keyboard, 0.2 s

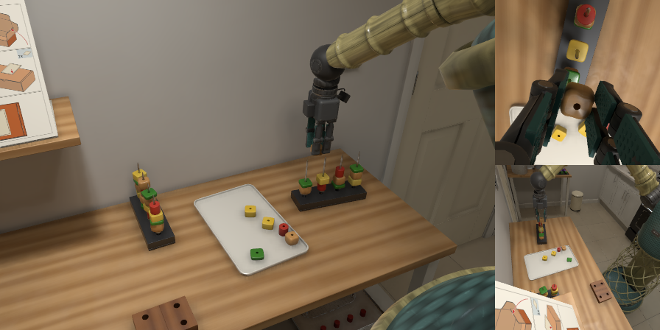R 197 607 1019, -1 100 0, 26 1 -97, 30. Base. Camera 814, 0 55 83, 100 -1 0

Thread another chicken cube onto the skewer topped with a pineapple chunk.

> d27 r1 w16 q1 x2
